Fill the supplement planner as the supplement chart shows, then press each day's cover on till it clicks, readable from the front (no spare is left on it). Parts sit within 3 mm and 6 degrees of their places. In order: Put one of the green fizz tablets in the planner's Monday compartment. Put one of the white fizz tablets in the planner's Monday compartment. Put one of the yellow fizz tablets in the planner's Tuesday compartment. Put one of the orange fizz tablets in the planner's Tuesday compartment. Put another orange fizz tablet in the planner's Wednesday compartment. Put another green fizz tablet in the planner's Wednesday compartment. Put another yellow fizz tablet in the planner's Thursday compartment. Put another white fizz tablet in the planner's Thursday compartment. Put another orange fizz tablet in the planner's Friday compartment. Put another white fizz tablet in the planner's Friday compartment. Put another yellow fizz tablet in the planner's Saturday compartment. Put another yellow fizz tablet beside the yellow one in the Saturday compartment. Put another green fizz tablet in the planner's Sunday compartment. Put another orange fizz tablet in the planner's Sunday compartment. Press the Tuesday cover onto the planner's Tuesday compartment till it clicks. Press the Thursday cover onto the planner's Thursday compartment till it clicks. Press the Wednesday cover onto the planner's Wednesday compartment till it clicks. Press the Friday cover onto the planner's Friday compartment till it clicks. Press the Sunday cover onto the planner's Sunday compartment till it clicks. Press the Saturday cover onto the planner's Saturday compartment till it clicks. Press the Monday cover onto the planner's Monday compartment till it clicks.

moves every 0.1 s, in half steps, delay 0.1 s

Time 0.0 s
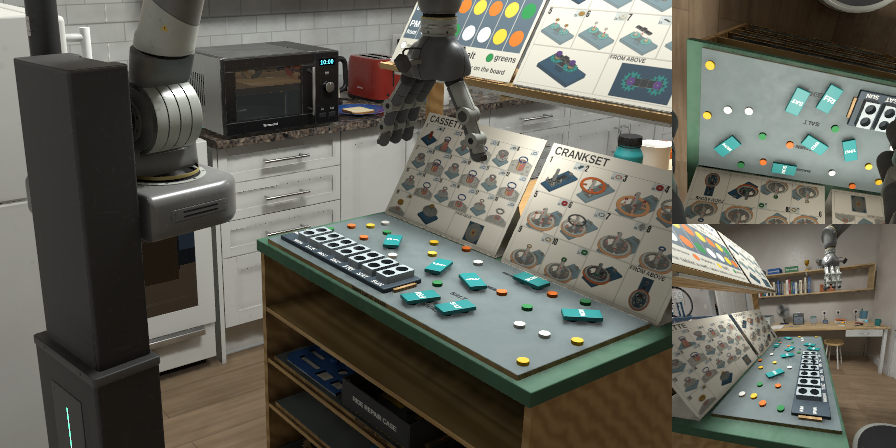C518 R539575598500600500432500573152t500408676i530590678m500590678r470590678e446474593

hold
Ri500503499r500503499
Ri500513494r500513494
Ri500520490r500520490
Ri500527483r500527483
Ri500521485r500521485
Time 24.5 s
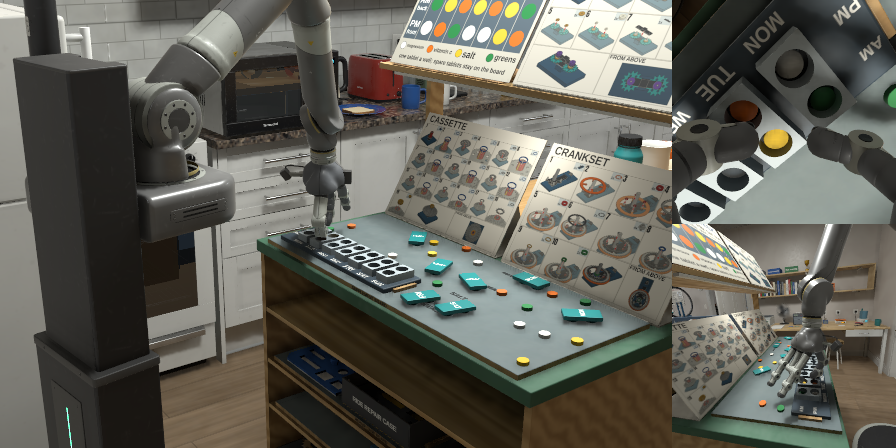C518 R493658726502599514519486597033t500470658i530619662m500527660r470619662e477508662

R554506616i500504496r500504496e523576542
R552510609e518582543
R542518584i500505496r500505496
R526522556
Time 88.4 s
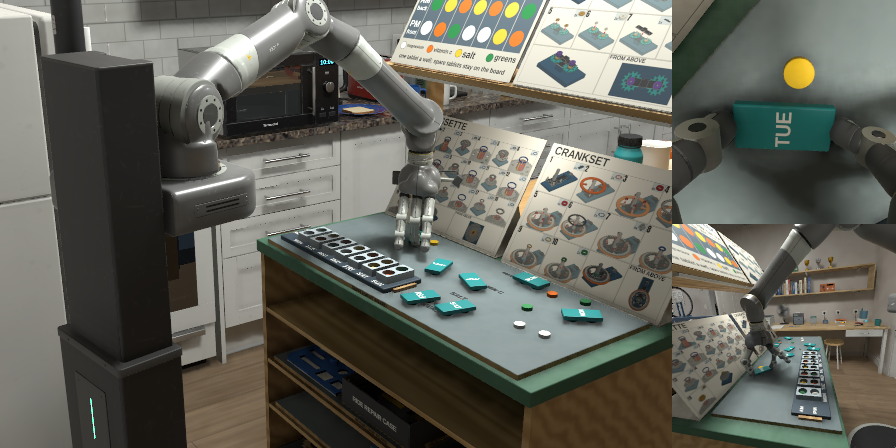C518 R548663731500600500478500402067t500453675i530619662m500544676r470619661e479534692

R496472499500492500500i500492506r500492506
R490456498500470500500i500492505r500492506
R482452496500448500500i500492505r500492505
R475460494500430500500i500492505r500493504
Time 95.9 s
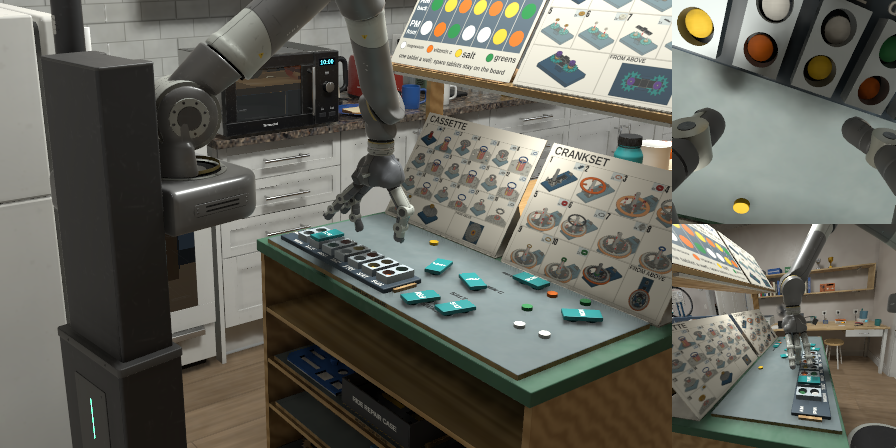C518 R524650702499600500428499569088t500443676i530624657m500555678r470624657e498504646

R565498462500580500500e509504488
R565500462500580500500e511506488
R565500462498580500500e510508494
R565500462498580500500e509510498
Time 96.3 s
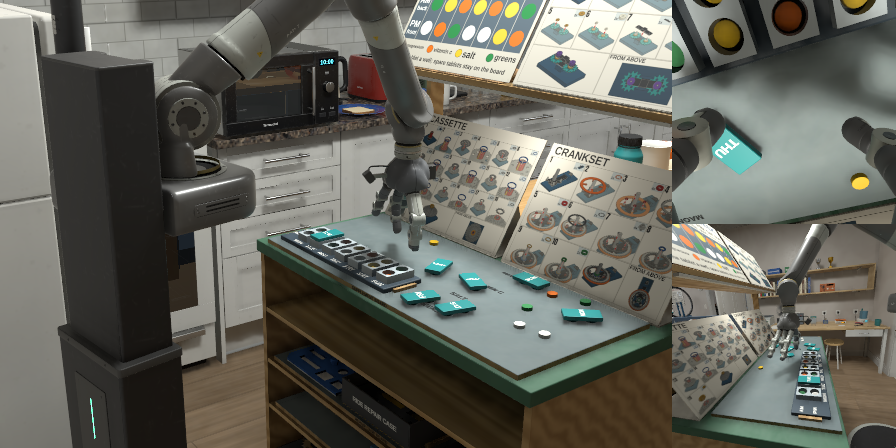C518 R539650693500600501483499598088t500443676i530624657m500555678r470625657e499505643

R562506463500578500500
R560514465500574500500
R548522472500558500500
R531526483500536498500
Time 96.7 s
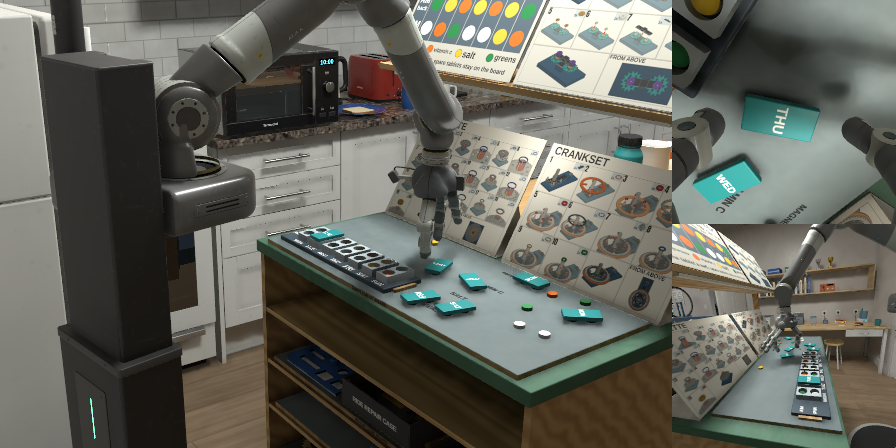C518 R552652685499600500540500592089t500443676i530624657m500555678r470625657e502508643

R513518491499516498500
hold
hold
R500500500
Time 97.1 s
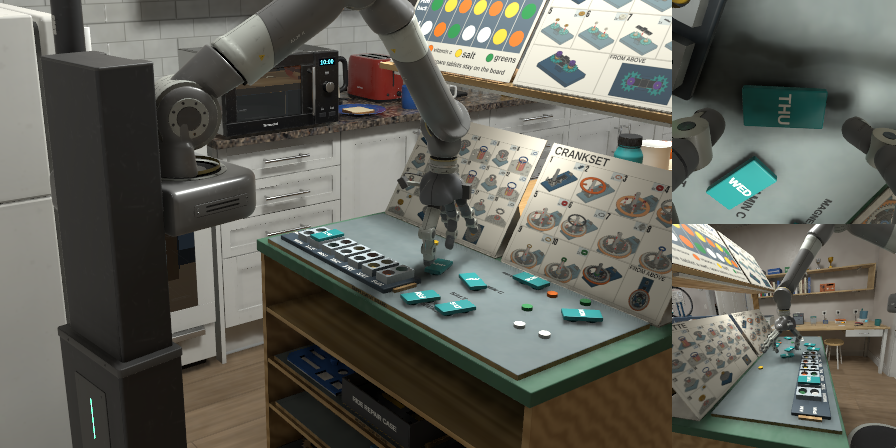C518 R555655683500600500551500586089t500443676i530624657m500555678r470625657e504511644

R500504500t500504500m500496500
R500522502m500495500
R500538502t500504500m500495500
R501538502t500504500m500495500
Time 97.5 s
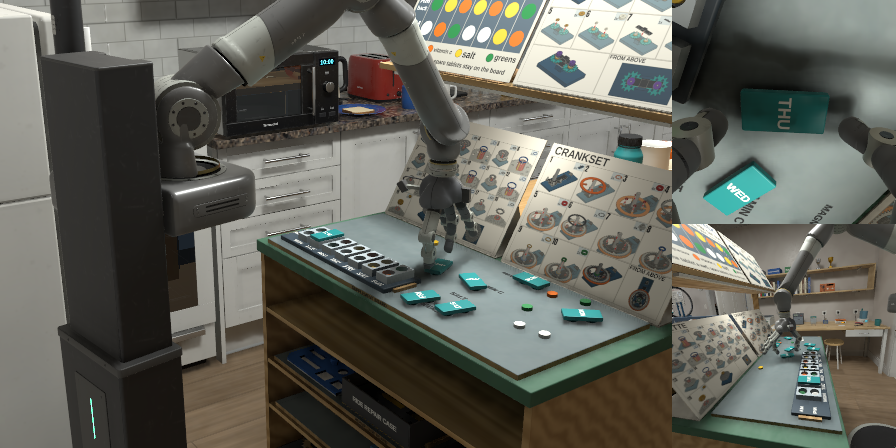C518 R555659684500600500550500586082t500446676i530624657m500551678r470625657e505512645

R502526500t500504500m500495499
R500512500t500504499m500495497
Rt500505497m500495495
Rt500505495m500495492
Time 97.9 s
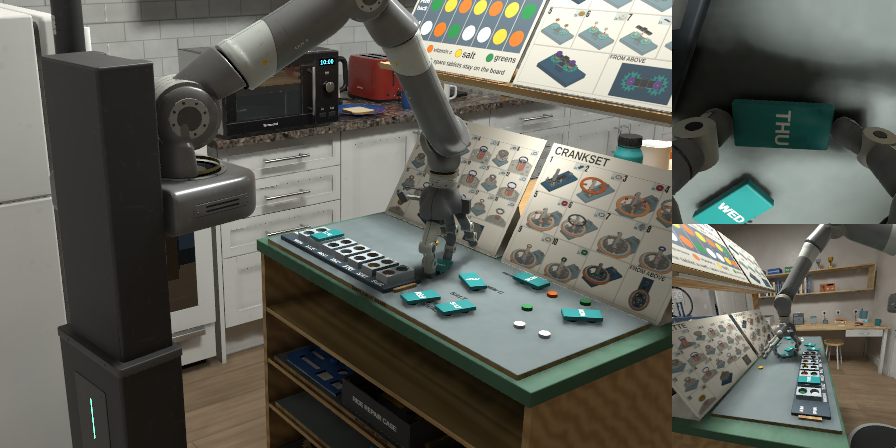C518 R555663684500600500550500586072t500450676i530624657m500545676r470625657e507517646

Rt500505500i500499501m500491500r500499501
Rt500516500i500496504m500476499r500494505
Rt500526497i500493506m500462493r500493506
R498498500t500530494i500492506m500458487r500492506
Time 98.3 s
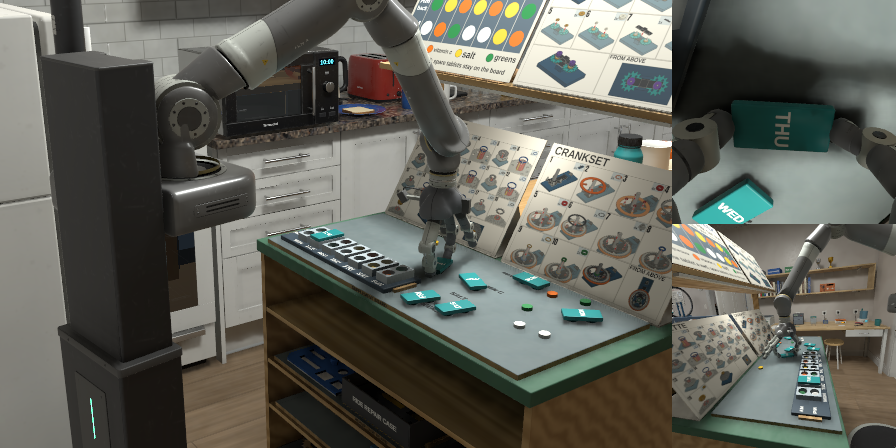C518 R555663684500600500550500586068t500452675i530622659m500543675r470621660e507517647

R496486501t500530494i500492506m500458484r500492506
R489472502502502500500i500492506r500492506
R467458511502510500500i500492505r500492505
R440452519500518500500i500492505r500492505
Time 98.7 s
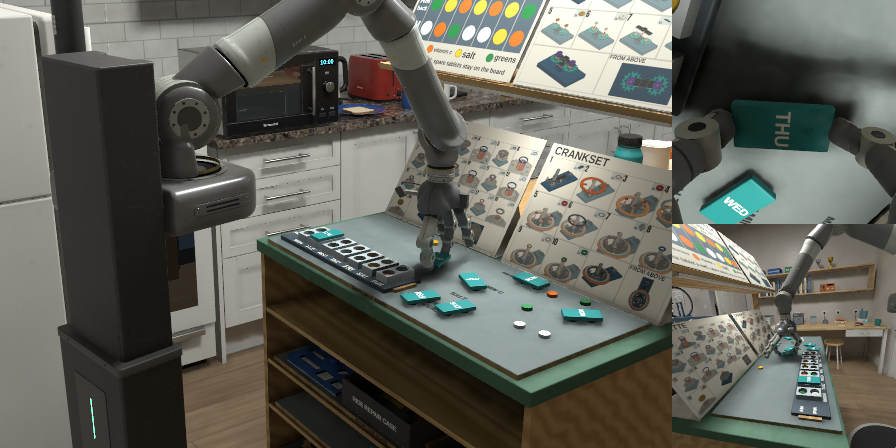C518 R553659684500600501552499585067t500452675i530612667m500543675r470612667e505514646

R415460527498522500500t500530493i500492505r500492505
R400476530498526500500i500492505m500459485r500492505
R396488531500528502500i500492504r500492504
R398496531500528502500i500492504r500493503
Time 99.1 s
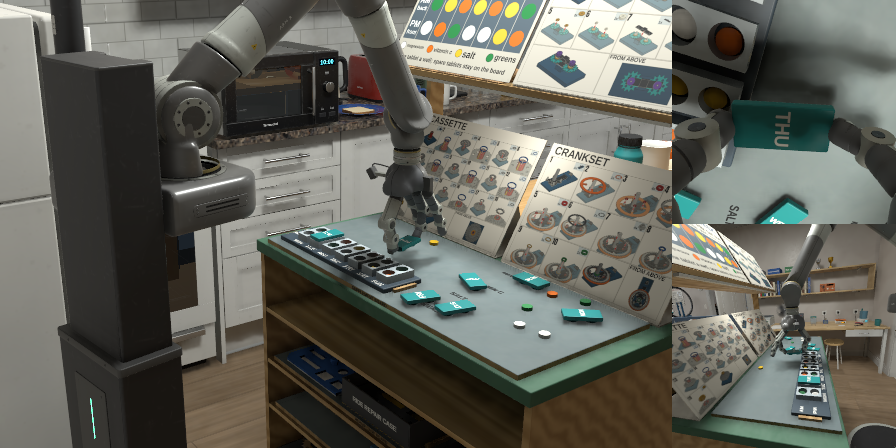C518 R534652690501600500567499574067t500452675i530602673m500543675r470602673e494503651

R398500531500526502500
R403500528500524502500i500496502r500497502
R427500522500518500500
R454500514500512502500
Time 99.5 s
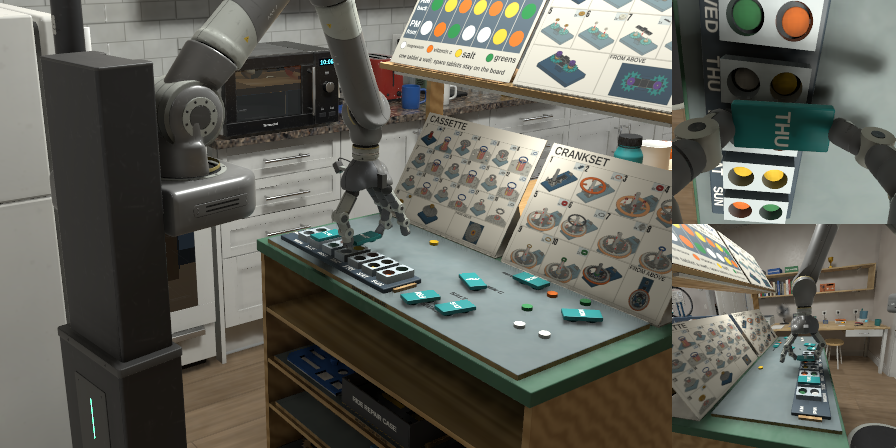C518 R512652697500600500580500560067t500452675i530595676m500543675r470596676e482497658

R478500507500506502500
R493500503
hold
hold
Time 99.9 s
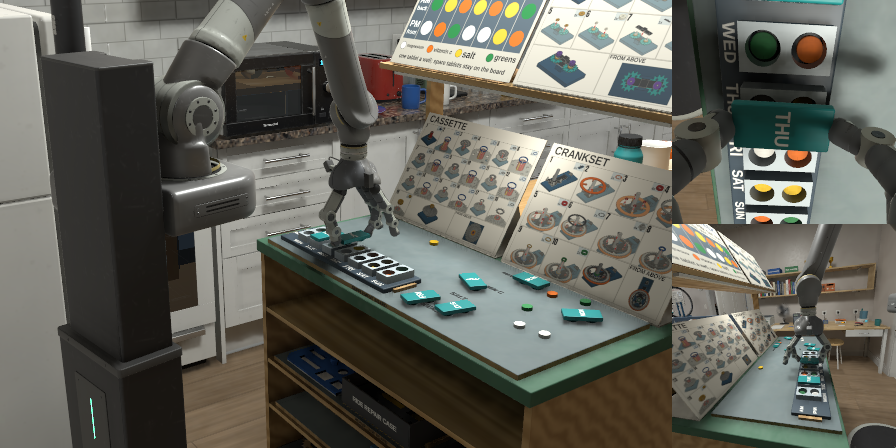C518 R508652698500600500583500556067t500452675i530595676m500543675r470595677e478496661

R500512500498500501500
R502524500497500503500
R502524500
R500516498
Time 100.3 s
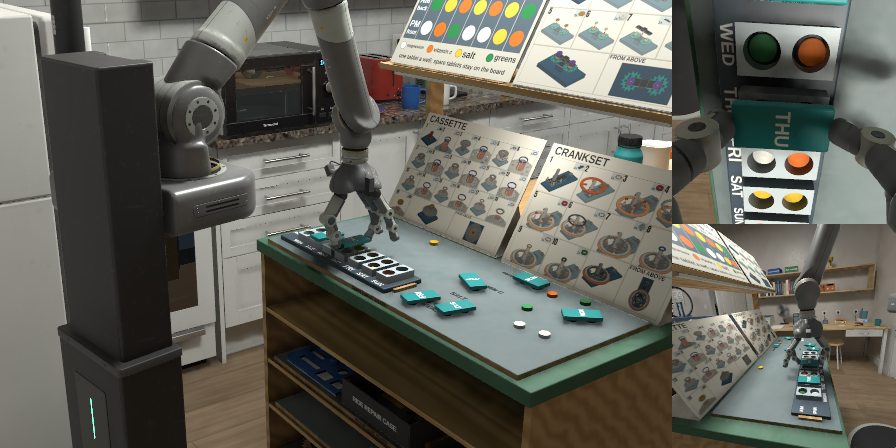C518 R508655698498600498583502556067t500452675i530595676m500543675r470595677e479498663

R500510500500500500500
R500512500
R500514500
R500516500
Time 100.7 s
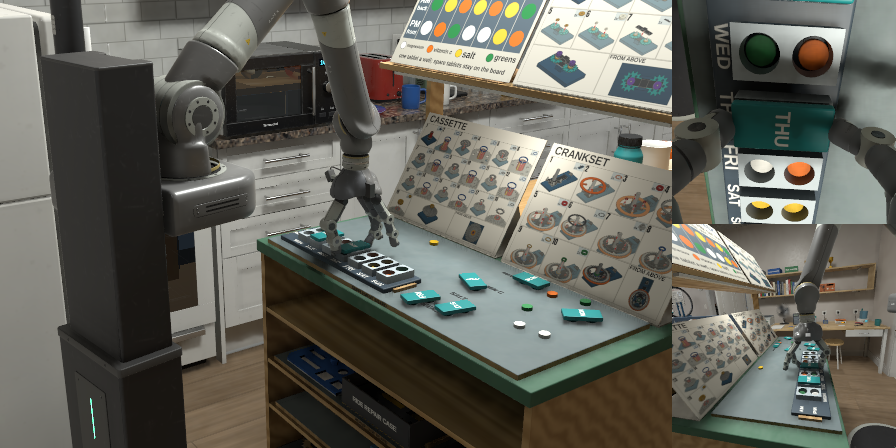C518 R508658698498600498583503556067t500452675i530595676m500542675r470595677e481500664

R500518500
R500522500
hold
hold
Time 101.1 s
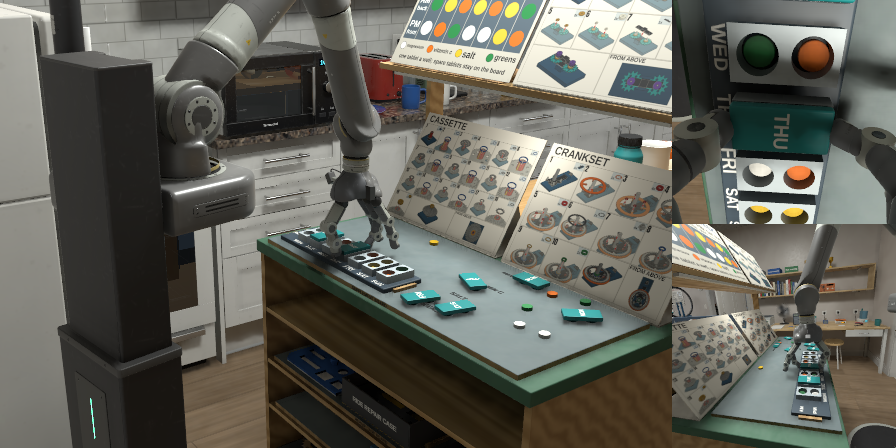C518 R508659698498600498583503556067t500452675i530595676m500542673r470595677e482502665

hold
R498506500
R498496500
R498496500
hold
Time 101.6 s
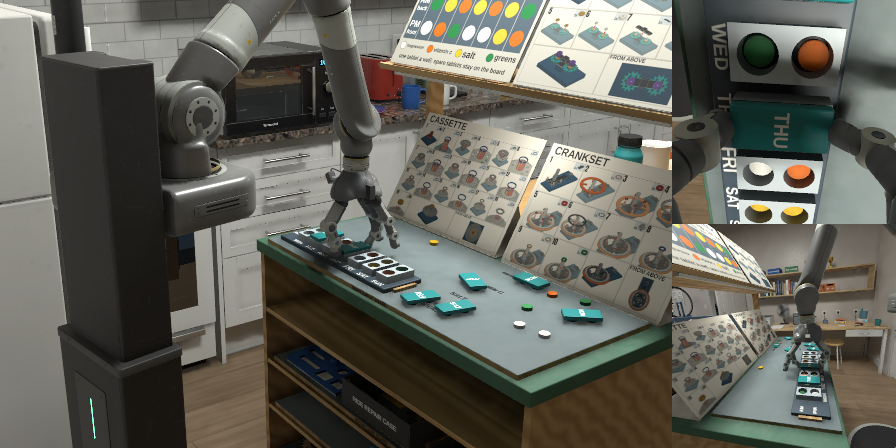C518 R508658698498600498583503556067t500452675i530595676m500542674r470595677e481501665

hold
Rt500516498m500479495
Rt500499500m500499500
R500484500t500498501m500501503
R502468499t500497501m500502504
R510460492500494500500t500497500m500502503
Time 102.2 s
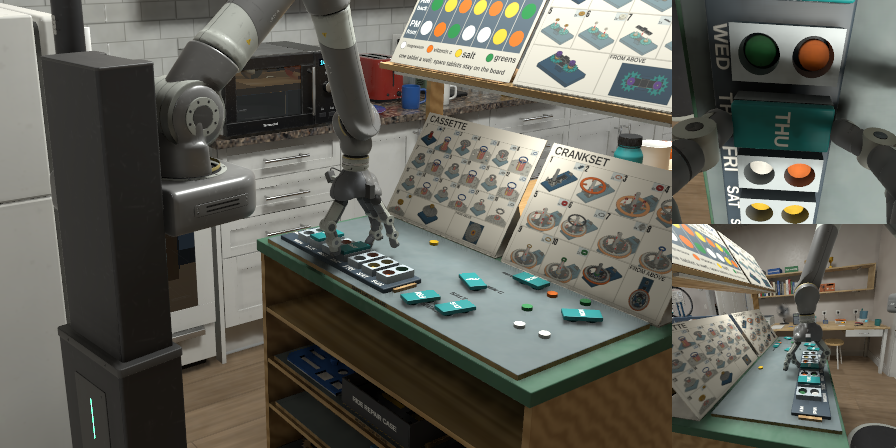C518 R508657698498600498583502556071t500450676i530595676m500545675r470595677e481500664

R525466483500486500500t500492500i500510495m500509501r500510495
R554480470500472500500t500494500i500517491r500517491
R582494456500458500500i500517490m500507500r500517490
R597500445500450500500t500499500i500516489r500513491
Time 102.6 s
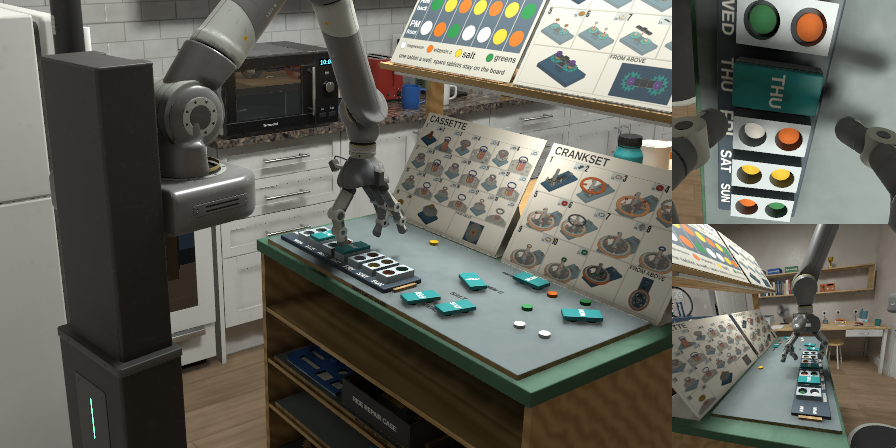C518 R514650695499600499575502566083t500445676i530604672m500551678r470605672e482496657

R603502440502446500500t500499500i500514490
R601502440502446500500i500510492m500501500r500507495
R600500442500446498500i500506495
R602500442500446498500r500505496
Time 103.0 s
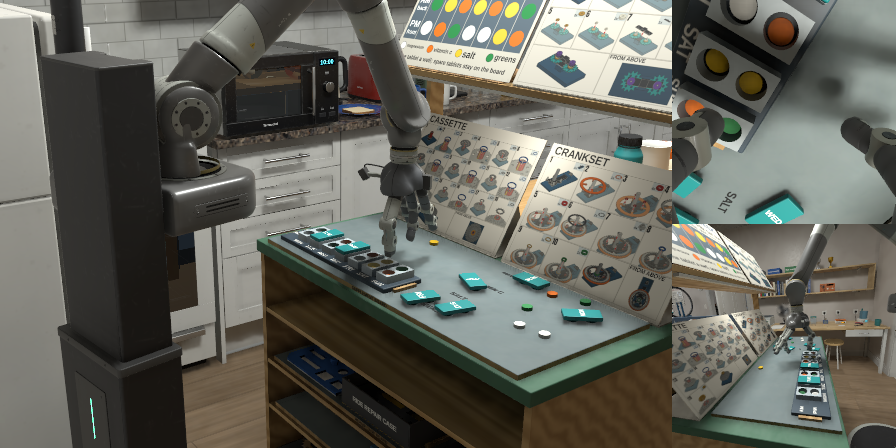C518 R536650682499600499543501590088t500443676i530622659m500554678r470615665e495500644

R602502442502446499500r500507494
R600506442502448500500
R593512444500450500500r500504496
R571522459500462498500
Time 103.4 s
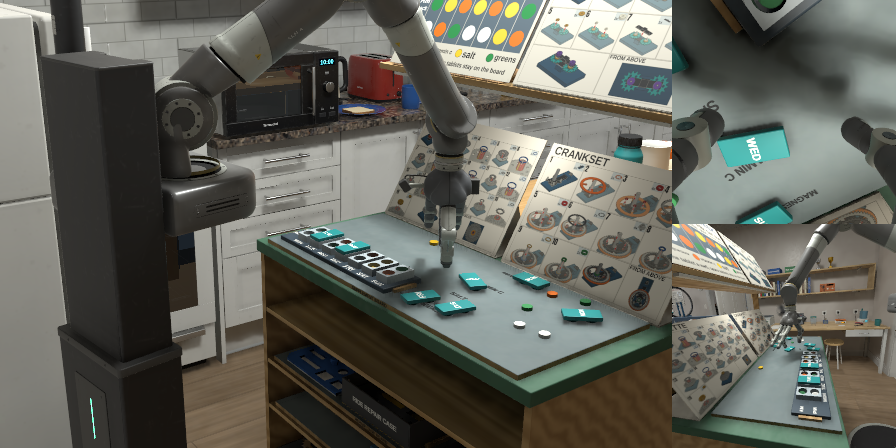C518 R559651669499600500502500600089t500443676i530625657m500554678r470623659e506508630

R547528474500476498500r500502498
R523518489500488498500r500503497
hold
Rr500504496
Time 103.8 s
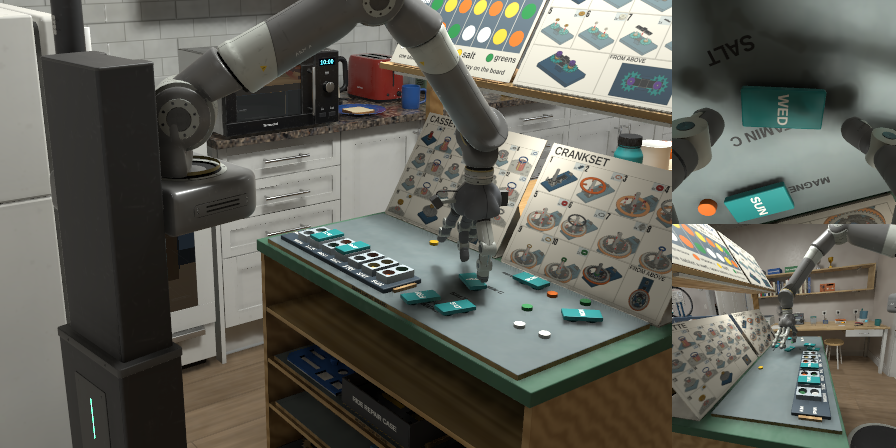C518 R571655662499600500481500598089t500443676i530625657m500554678r470622660e512516625

hold
R500504500t500504500m500496500r500504497
R500522500m500495500
R498538500t500505500m500495500
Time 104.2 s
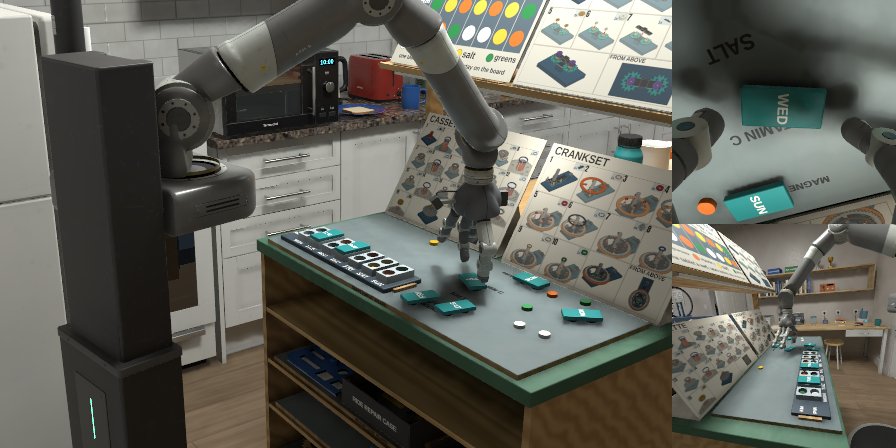C518 R570656662500600500481500598087t500443676i530625657m500554678r470622659e512516625

R498538501t500505500m500495500
R500524502t500505500m500495498
R500512500t500505499m500495496
Rt500505497m500494493
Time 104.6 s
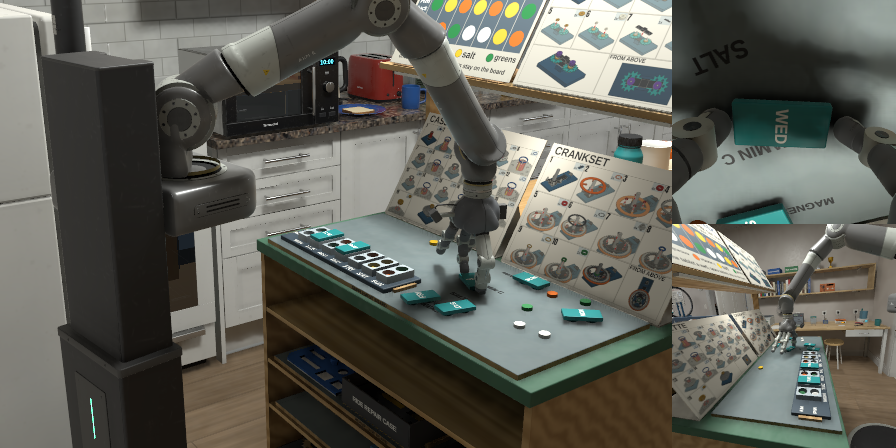C518 R570663663500600500481500598075t500449676i530625657m500547677r470625657e515520626

Rt500501500m500498499
Rt500510500i500497503m500484500r500497503
Rt500522497i500493506m500469495r500493506
Rt500531494i500493506m500458488r500493506
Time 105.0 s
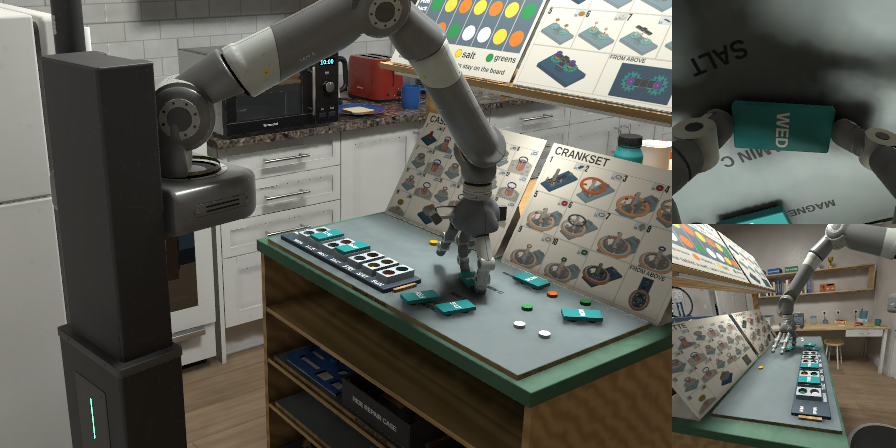C518 R570663662500600500481500598070t500451675i530624657m500544675r470624657e515521626

R500496500i500492506m500459487r500492506
R498486501t500530493i500492506m500459484r500492506
R490472506500504500500t500530493i500492506r500492506
R466458523500516500500i500492505r500492505
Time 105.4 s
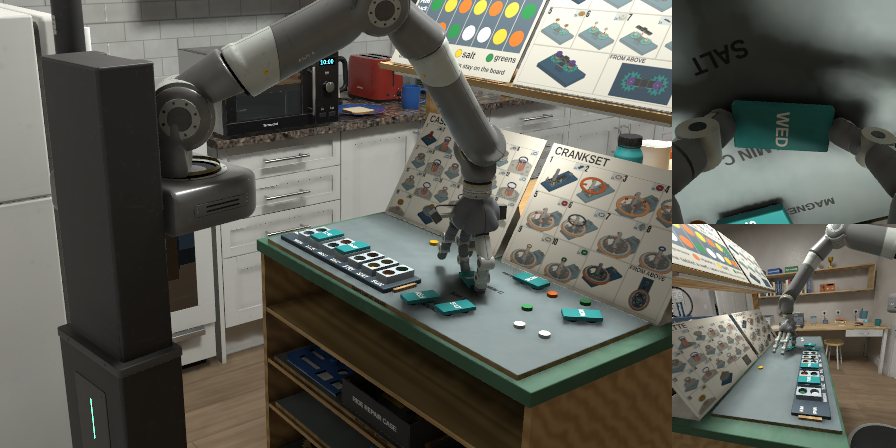C518 R570662663500600500481500598067t500452676i530614665m500543675r470615665e514520626

R437452540500530500500i500492505m500459485r500492505
R414460558500540500500i500493504r500493504
R402476565500546502500i500493504r500492504
R397490568500548502500
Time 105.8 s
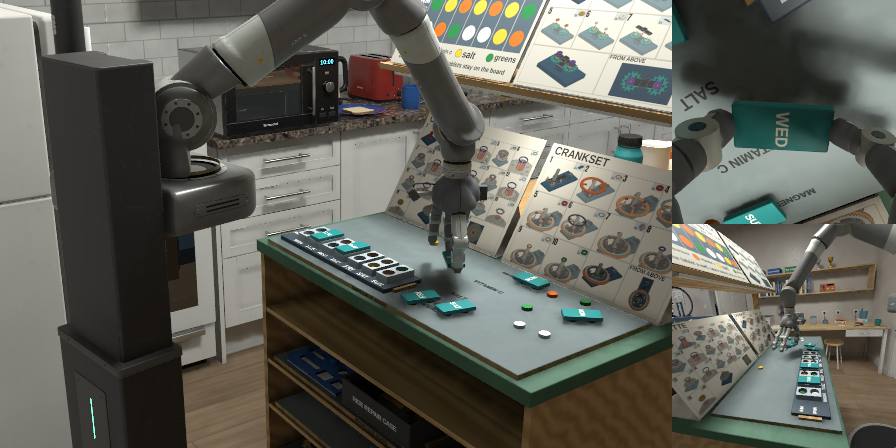C518 R558653671501600500502500600067t500452676i530605672m500542675r470605671e506509632

R397498568500550502500i500496502r500494503
R397498568500548502500i500497501r500494502
R397498568500548502500
R397500568500548500500i500497501r500498501
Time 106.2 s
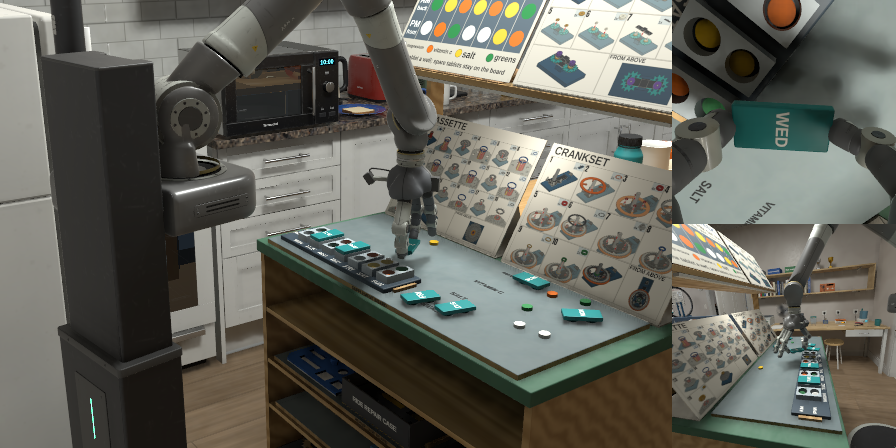C518 R535652686500600500539500592067t500452676i530599675m500542675r470597675e494501647

R397500568500548500500i500496501
R398500566500548502500
R405500564500544502500e442492552
R427500548500534500500e456496539
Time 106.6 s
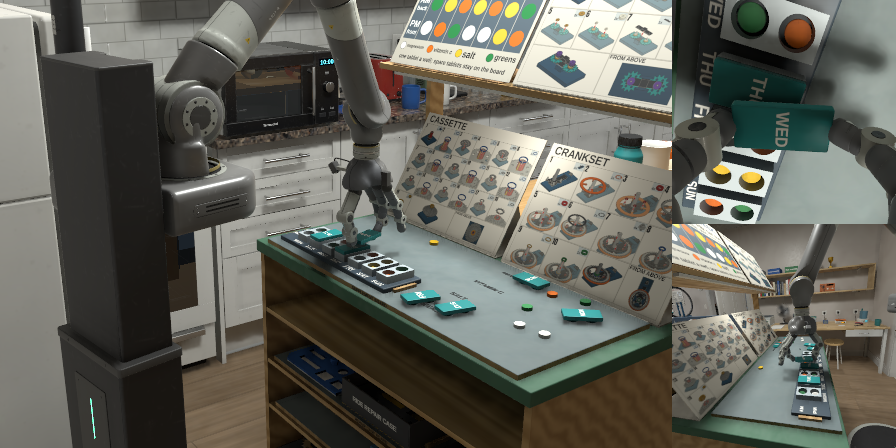C518 R512652701500600500570500571067t500452676i530594676m500542675r470595676e480498661

R454500530500522500500
R478500515502510500500
hold
hold
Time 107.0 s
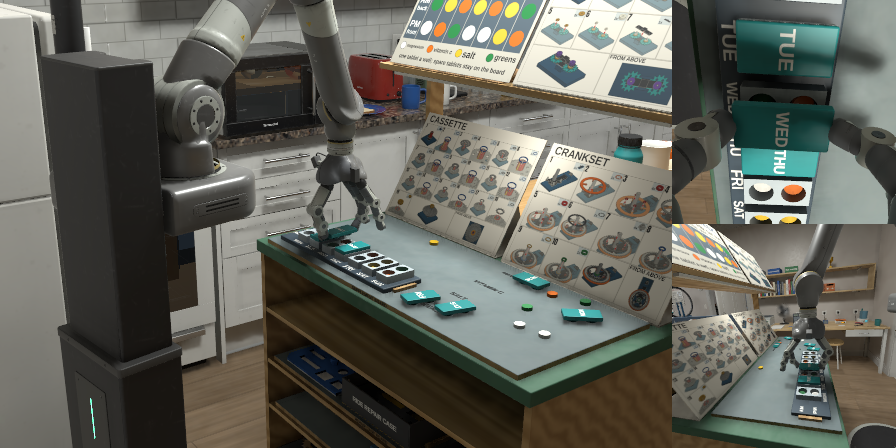C518 R500652709500600500582500557067t500452676i530594676m500542675r470595676e473497667

hold
R500512500497500503500
R500522500495502505500
R501522502
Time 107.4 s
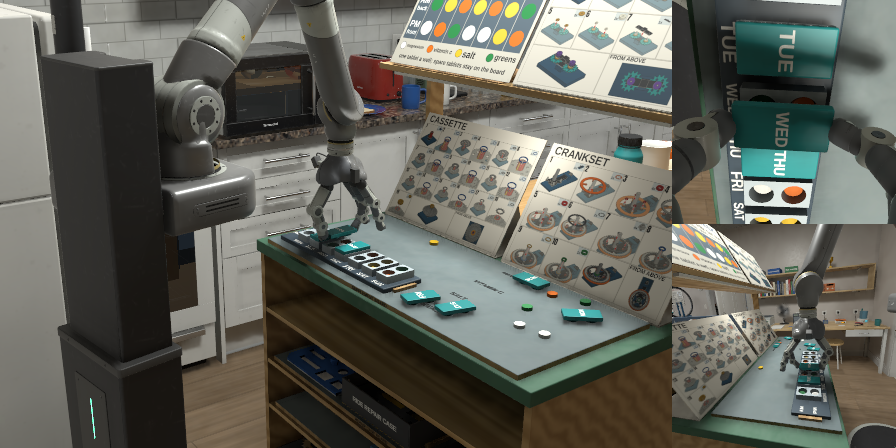C518 R500653709499600500582501557067t500452676i530594676m500542675r470595676e474498668

R501516502
R499512498
R500510500
R500514500
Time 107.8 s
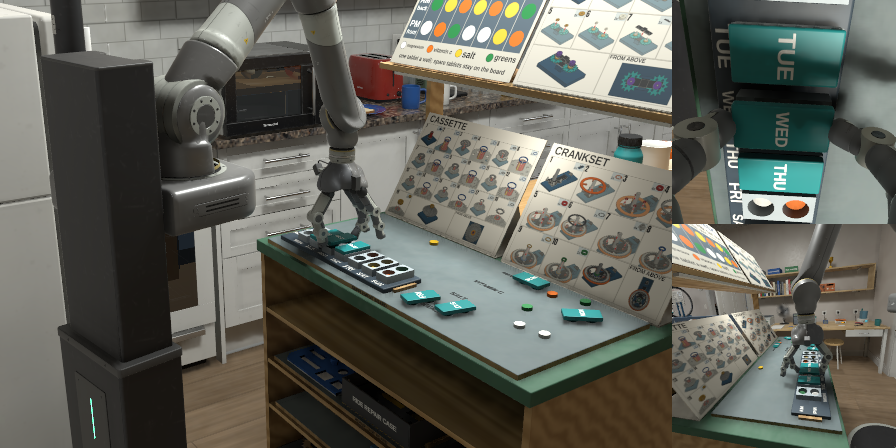C518 R500657709498600498583503556067t500452676i530594676m500542675r470595676e476501670

R500516500
R500516498
R500522498
hold
